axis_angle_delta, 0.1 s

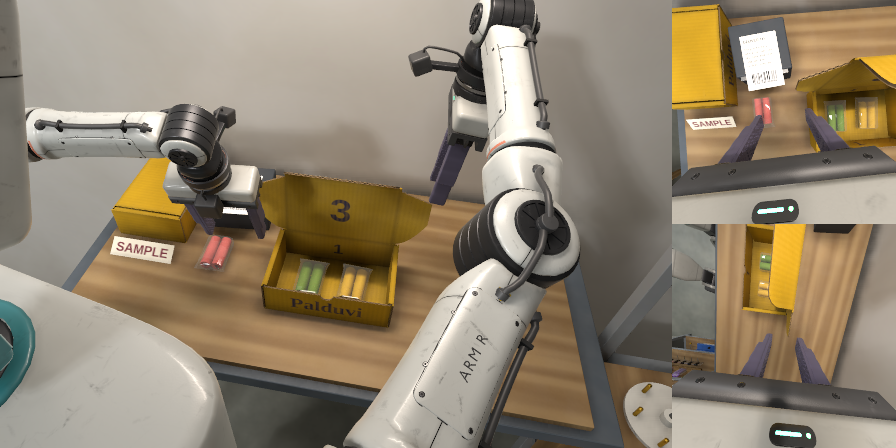R 624 -215 1033, -3 10 -99, 98 20 -1, 44. L 504 93 924, 32 5 -95, 27 -96 4, 78. Base. Camera 22 -256 1517, 67 23 -71, 36 -93 4

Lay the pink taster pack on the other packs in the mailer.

right position: 0.0 0.0 0.0
left position: 0.8 4.2 -2.4; rotation: 0.74 -0.18 0.65 2.3
base: 0.0 0.0 0.0
